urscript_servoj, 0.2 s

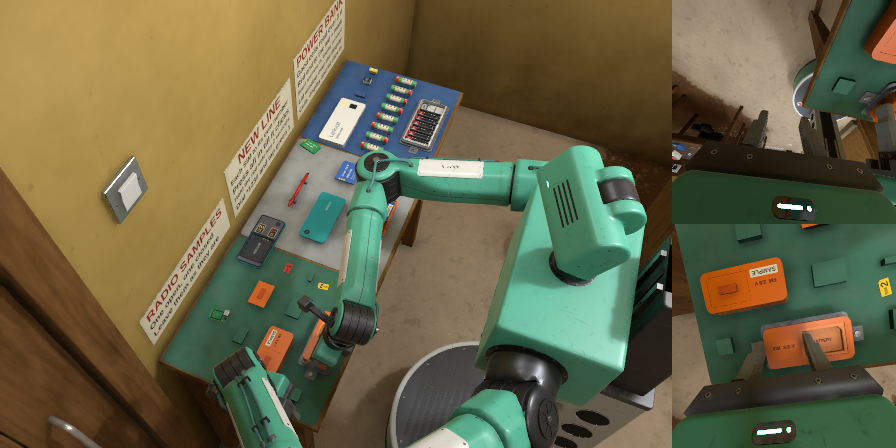R joints 80 -6 -90 99 -120 98 104, 457 178 35, 36 0 -93, -1 -100 -1, 56. L joints -42 131 24 113 123 -76 -144, 440 368 81, -38 4 -92, 0 -100 -4, 46. Torso joints 549. Base. Camera 232 625 1240, 22 -52 -82, -92 -39 0
servoj([1.3915, -0.1111, -1.5672, 1.7351, -2.1031, 1.7113, 1.8131]) # right
rq_move(125) # right
servoj([-0.7370, 2.2838, 0.4213, 1.9779, 2.1487, -1.3260, -2.5141]) # left
rq_move(148) # left
set_torso([0.549])
set_base([0.000, 0.000, 0.0000])

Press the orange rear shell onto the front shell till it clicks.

servoj([1.3900, -0.1094, -1.5686, 1.7371, -2.1033, 1.7111, 1.8139]) # right
rq_move(91) # right
servoj([-0.7383, 2.2843, 0.4214, 1.9777, 2.1483, -1.3249, -2.5140]) # left
